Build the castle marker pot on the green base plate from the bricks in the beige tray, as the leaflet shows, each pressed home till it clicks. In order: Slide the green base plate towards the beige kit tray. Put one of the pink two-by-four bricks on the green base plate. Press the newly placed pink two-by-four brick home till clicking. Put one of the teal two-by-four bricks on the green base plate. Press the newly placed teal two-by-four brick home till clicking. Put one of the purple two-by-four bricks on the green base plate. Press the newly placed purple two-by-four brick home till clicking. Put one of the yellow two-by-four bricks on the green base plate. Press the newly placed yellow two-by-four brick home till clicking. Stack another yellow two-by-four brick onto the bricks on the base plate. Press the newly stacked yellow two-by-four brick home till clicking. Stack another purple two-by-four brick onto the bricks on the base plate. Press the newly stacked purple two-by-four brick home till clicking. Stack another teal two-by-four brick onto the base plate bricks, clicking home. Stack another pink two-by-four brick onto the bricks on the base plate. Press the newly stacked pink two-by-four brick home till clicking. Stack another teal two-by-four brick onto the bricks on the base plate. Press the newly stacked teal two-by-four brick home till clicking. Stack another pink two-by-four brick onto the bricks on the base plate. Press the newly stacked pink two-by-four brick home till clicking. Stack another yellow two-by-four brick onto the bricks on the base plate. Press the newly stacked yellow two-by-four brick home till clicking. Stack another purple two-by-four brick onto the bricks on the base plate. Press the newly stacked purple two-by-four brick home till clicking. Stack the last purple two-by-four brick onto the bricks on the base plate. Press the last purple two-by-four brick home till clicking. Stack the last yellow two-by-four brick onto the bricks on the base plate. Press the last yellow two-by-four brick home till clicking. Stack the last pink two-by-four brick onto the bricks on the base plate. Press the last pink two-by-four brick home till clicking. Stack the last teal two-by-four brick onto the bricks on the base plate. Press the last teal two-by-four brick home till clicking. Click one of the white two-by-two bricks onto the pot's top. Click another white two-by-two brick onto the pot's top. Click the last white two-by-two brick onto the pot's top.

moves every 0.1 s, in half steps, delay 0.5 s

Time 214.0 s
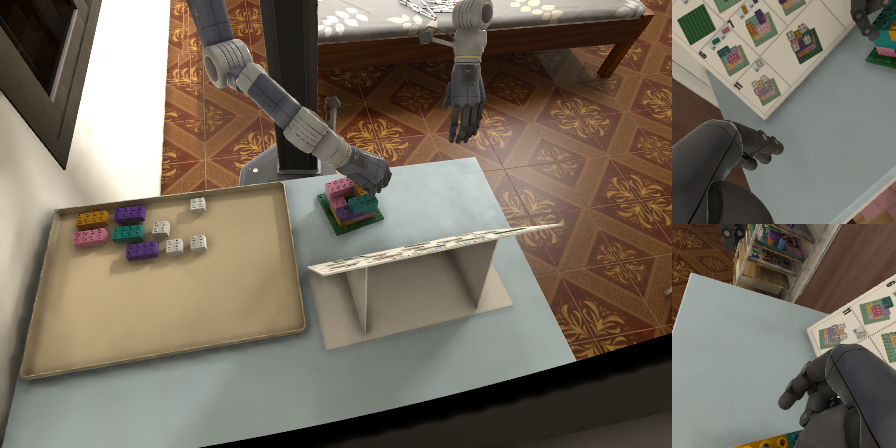C557 R528693398517597517596487475022t518522624i515573625m506544574r490540566l479539559e444654451 L578681437500600500498500600096t515512623i521394624m504394625r488393622l472396602e596576517

R462464495495522507500t502500499
R448468491493532511500t503500499
R444474489495536512500
R457484492495528509500
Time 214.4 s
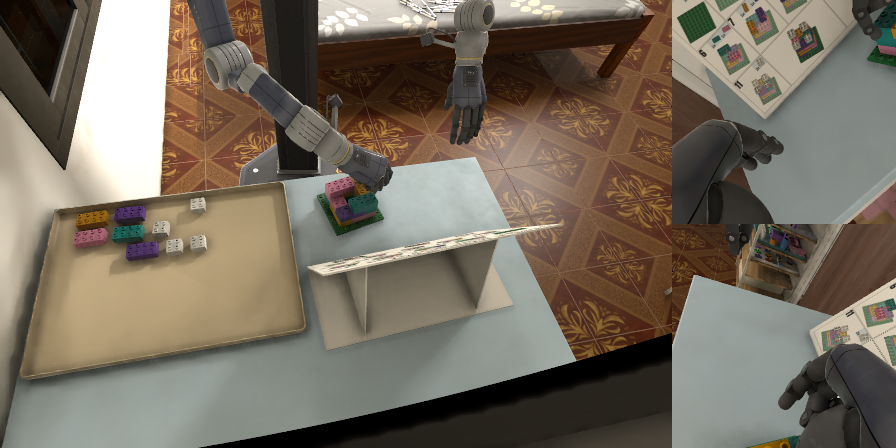C557 R529692399517597517596487476023t513521625i515573625m506544574r490540566l479539559e444655452 L578681437500600501498499600096t515512623i521394624m504394625r488393622l472396602e596576517

R478494495
R494498499500502503500
hold
hold
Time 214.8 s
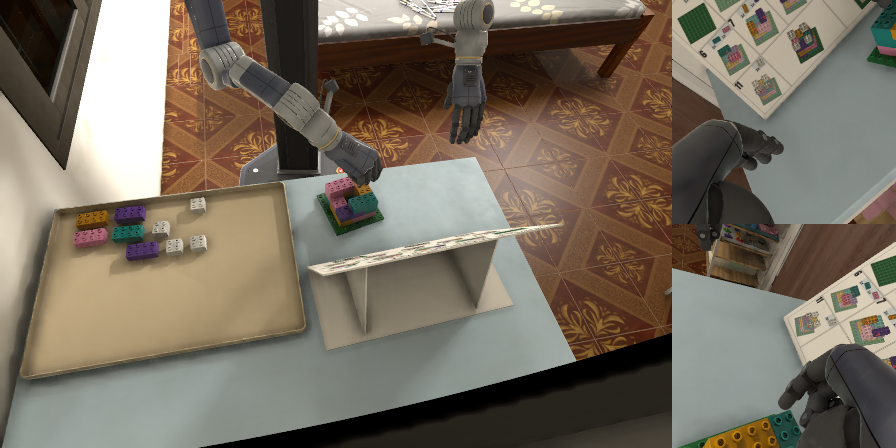C557 R520685397514598511591491460023t514521624i515573625m506544574r490540566l479539559e440658455 L578681437500600500498500600096t515512623i521394624m504394625r488393622l472396602e595575517

R482500497497508503500
R464500491497518505500
R443500485498520507500
R427500478496520508500
